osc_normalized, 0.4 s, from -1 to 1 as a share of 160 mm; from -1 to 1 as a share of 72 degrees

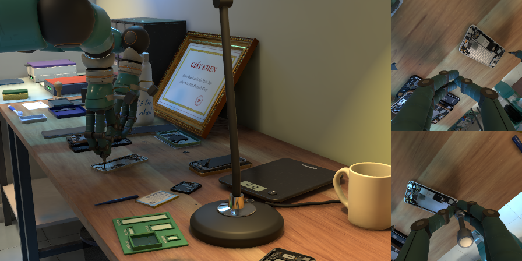R 501 -119 62, 0 0 -100, -70 -71 0, 4, tips 0 -10 145, 12 8 146, -12 12 146. L 581 20 57, -28 -12 -95, -70 -65 29, 0, tips 0 4 145, 12 -4 146, -12 -5 146. Base. Camera 172 -1256 391, 43 87 -25, 90 -45 -2

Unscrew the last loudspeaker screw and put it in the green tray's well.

[0.001, 0.000, -0.020, 0.000, 0.000, 0.000, 1.00, 0.000, 0.005, -0.006, 0.000, 0.000, 0.000, 0.000, 0.000, 0.000, 0.000, 0.000, 0.000, 0.000, 0.000, 0.000, 1.00, 0.000, 0.000, 0.000, 0.000, 0.000, 0.000, 0.000, 0.000, 0.000, 0.000, 0.000, 0.000]
